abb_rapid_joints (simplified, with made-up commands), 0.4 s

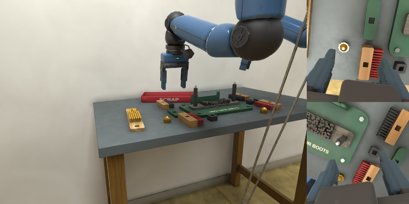R joints -5 3 115 6 -107 -28, 471 -159 1010, 17 12 -98, 58 -82 0, 68. L joints 6 -8 118 2 -102 -11, 409 245 964, 15 -1 -99, -8 -100 0, 71. Torso joints 812. Base. Camera -257 553 1083, 92 -31 -25, -33 -94 -3
T_ROB_R: MoveAbsJ [-4.9,2.8,114.6,6.2,-107.0,-28.1], v10, fine, tool0;
T_ROB_R: g_MoveTo 67.7;
T_ROB_L: MoveAbsJ [6.3,-7.9,117.8,1.8,-101.6,-10.6], v10, fine, tool0;
T_ROB_L: g_MoveTo 70.7;
Set_torso [811.6];
Set_base [0.0,0.0,0.0];

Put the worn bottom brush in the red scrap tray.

T_ROB_R: MoveAbsJ [-16.7,8.3,108.4,5.0,-110.1,-33.7], v300, fine, tool0;
T_ROB_L: MoveAbsJ [18.4,4.3,106.4,1.6,-107.4,-24.1], v300, fine, tool0;
Set_base [-0.1,-0.1,0.0];
